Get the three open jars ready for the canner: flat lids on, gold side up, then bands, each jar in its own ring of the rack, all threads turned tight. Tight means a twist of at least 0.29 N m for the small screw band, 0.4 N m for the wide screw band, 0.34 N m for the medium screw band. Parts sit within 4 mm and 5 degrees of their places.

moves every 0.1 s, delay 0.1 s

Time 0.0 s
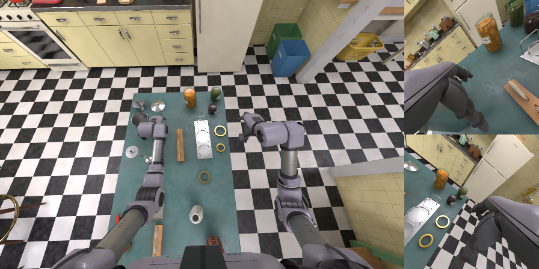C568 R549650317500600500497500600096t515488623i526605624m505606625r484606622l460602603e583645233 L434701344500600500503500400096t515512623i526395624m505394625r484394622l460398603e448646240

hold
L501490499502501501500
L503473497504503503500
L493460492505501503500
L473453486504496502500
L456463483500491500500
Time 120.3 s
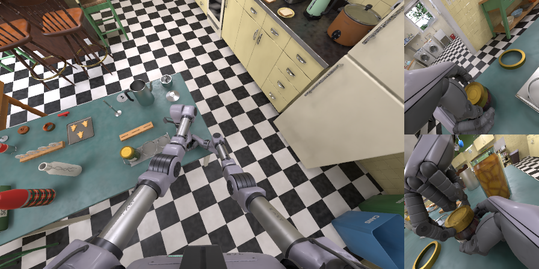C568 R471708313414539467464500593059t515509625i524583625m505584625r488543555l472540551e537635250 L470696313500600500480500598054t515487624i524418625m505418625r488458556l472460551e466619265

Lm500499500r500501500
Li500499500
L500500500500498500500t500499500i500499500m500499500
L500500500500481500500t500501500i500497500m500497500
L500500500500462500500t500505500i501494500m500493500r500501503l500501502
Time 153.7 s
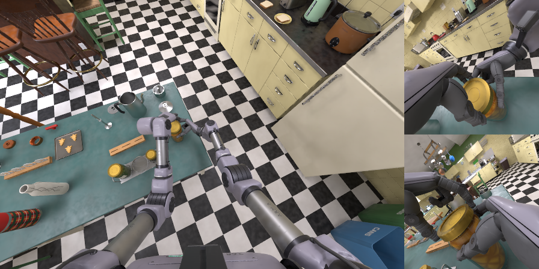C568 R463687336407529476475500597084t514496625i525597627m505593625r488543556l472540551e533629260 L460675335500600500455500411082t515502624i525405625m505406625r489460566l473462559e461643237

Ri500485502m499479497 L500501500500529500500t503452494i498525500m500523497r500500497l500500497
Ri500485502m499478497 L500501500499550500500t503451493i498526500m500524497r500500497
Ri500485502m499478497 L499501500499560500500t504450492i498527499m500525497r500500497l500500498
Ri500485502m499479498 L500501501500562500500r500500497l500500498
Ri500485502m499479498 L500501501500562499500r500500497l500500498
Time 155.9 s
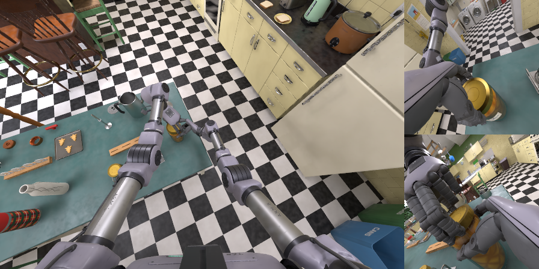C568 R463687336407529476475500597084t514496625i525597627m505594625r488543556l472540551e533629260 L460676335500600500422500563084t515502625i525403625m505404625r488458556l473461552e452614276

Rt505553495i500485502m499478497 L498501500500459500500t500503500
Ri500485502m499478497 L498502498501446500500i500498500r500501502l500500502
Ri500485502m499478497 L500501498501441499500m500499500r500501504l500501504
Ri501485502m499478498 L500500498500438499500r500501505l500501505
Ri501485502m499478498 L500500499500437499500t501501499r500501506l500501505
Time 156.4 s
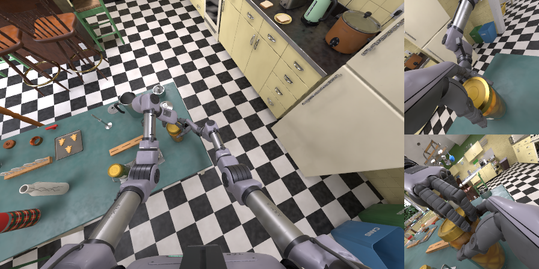C568 R463687336407529476475500597084t515496625i525597627m505594625r488543556l472540551e533629260 L459676335499600500400499497091t514505625i525400625m505400625r488459558l473462554e447632259

Ri501485502m499478497 L501500499501436499500r500501505
Ri501485502m499478497 L501500499501438500500
Ri501485502m499478497 L501499500501456500500t500501500r500500502l500500501
Ri501485502m499478497 L501499500501479500500
Ri501485502m499478497 L499500501501495501500
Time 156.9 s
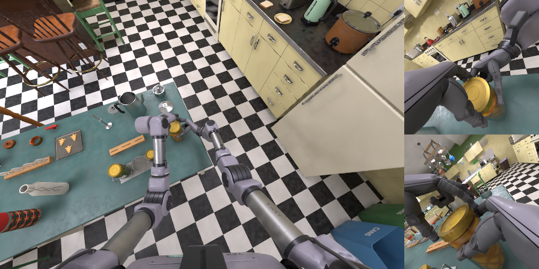C568 R463687336407529476475500597084t515496625i525597627m505594626r488543556l472540551e533629260 L459676335501600499451500413092t515507624i525400625m505400625r489460565l473463559e459643238

Ri501486502m499478497
Ri501486502m499478497
Ri501486502m499478497 Lt500499500i500501500m500501500
Ri501486502m499478497 L501500499t500496500i500504500m500504500
Ri501486502m499478497 Lt500495500i500505500m500505500
Ri501486502m499478497 Lt500495500i500505500m500505500
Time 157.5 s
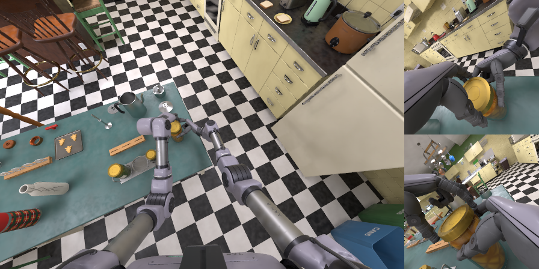C568 R463687336407529476475500597084t515496625i525597627m505594626r488543556l472540551e533629260 L459676335500600500455500411089t515505625i525402625m505401625r489460566l473462559e461643237

Ri501486502m499478497 L500500499t500496500i500499500m500505500
Ri501486502m499478497 L500500499500501500500t500498500i500502500m500501500
Ri501486502m499478497 L500500499500502500500t500479501i499512501m500510500r500500499l500500499
Ri501486502m499478497 L500500500499518500500t502461497i498521501m500520498r500500497l500500497
Ri501486502m499478497 L500501500499541500500t503451492i498526500m500526496
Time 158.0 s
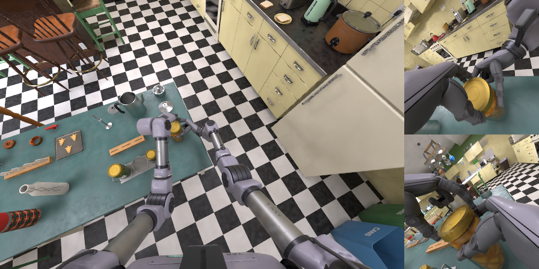C568 R463687336407529476475500597084t515496625i525597627m505594626r488543556l472540551e533629260 L459676335500600500453500412080t515499625i525405625m505405625r489460565l473462558e461643237

Ri501486502m499478497 L499501501500557500500t504451492i498525500r500500497l500500498
Ri501486502m499478498 L500501501500560499500t504450491i498526499r500500497l500500498
Ri501486502m499478498 L500501501499561499500l500500498
Ri501486502m499478497 L501501501499562499500r500500497l500500498
Ri501486502m499478497 L501501501500561499500
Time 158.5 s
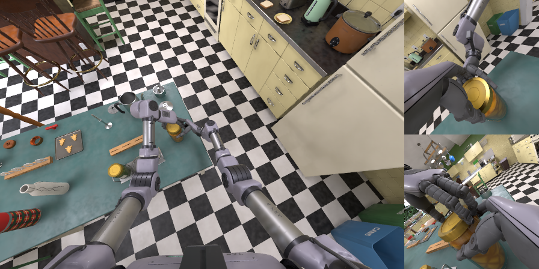C568 R462687336407529476475500597084t515496625i525597627m505593626r488543556l472540551e533629260 L459676335500600500400500493078t514498625i525406625m505406625r489460560l473462555e447635255

Ri501486502m499478497 L501500501500557499500r500499497l500499498
Ri501486502m499478497 L501500500499545500500
Ri501486502m499478497 L501500499499524500500
Ri501486502m499478497 Lt505451491m500526496r500499499l500499499
Rt504553495i501486502m499478497 L499500499500501500500
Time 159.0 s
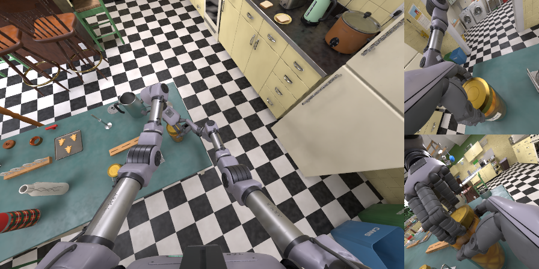C568 R463687336407529476475500597084t515496625i525597627m505593626r488543556l472540551e533629260 L460676335500600500422500562078t514498625i525406625m505406625r488459557l473462552e451614276

Ri501486502m499478497
Ri501486502m499478497 Lr500499499l500499499
Ri501486502m499478497 Lt503472499i499515501m500515499
Ri501486502m499478497 Lt500497500i500501500m500501500r500501500l500501500
Ri501486502m499478497 Lt500501500i500499500m500499500r500501501l500501501
Ri501486502m499478497
Ri501486502m499478497 L500500500500501500500i500499500m500499500
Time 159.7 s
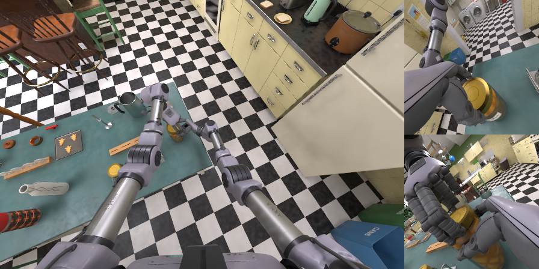C568 R463687336407529476475500597084t515496625i525597627m505593626r488543556l472540551e533629260 L460676335500600500422500562082t514501624i525404625m505404625r488458556l473461551e451614276

Ri501486502m499478497 Lt500500501
Ri501487502m499478497 L500500500500491500500t500503500i500496500m500496500
Ri501487502m499478497 L499500500500471500500t501505500m500496500r500501504l500501503
Ri501487502m499478497 L498500499500455500500i500498500r500501505l500501505
Ri501486502m499478497 L498500499500445500500r500502506l500501505
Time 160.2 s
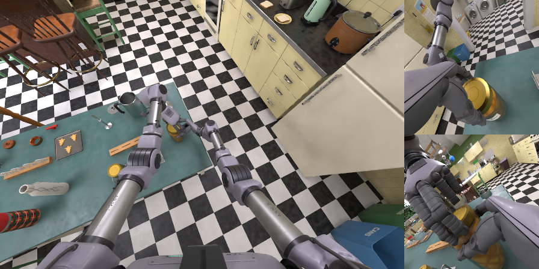C568 R463687336407529476475500597084t515496625i525597627m505594626r488543556l472540551e533629260 L459676335500600500412500548090t514504625i525400625m505400625r488459558l473461553e450619272

Ri501486502m499478497 L500500499500439500500m500501500r500501505l500500504
Ri501486502m499478497 L501501499500438499500m500501500r500500504l500500503
Ri501487502m499478497 L501500499500439499500
Ri501487502m499478497 L501500499501438500500
Ri501487502m499478497 L500500499501441500500
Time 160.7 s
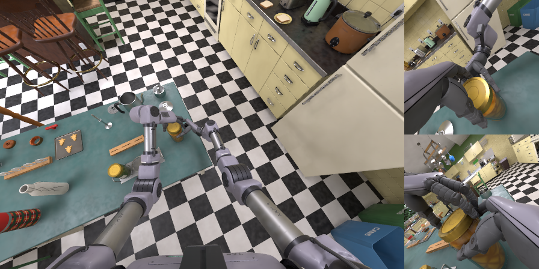C568 R463687336407529476475500597084t514496625i525597627m505594626r488543556l472540551e533629260 L459676335500600499414499448092t515507625i525400625m505400625r489460565l473462559e450639247

Ri501487502m499478497 L500500499501462500500
Ri501486502m499478497 L500499501
Ri501486502m499478497
Ri501487502m499478497
Ri502487502m499478497 Li500503500m500502500
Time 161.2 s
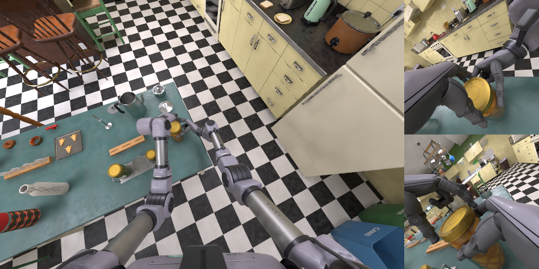C568 R463687336407529476475500597084t514496625i525597627m505594626r488543556l472540551e533629260 L459676335501600500455500411092t515506625i525400625m505400625r489460566l473462559e461643237

Ri502487502m498478497 Lt500497499i499506500m500506500
Ri502487502m498478497 L501500500i499506500
Ri502487502m498478497 Lt500497499i500501500m500506500
Ri502487502m498478497 Lt500495500m500500501
Ri502487502m498478497 Lt500493500m500499500
Ri502487502m498478497 L500500499500504500500t500490501i500506501m500505500
